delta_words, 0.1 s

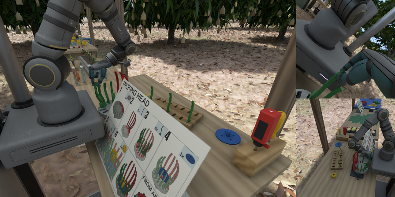R -232 262 650, -29 95 -14, -85 -33 -42, 0, tips 14 29 104, 14 45 106, 5 38 53. Base. Camera 479, 0 46 89, 100 0 0

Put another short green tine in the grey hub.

R left 1 down 11 near 1 tipaway 0t501508497i501492497m500500500 B500500500
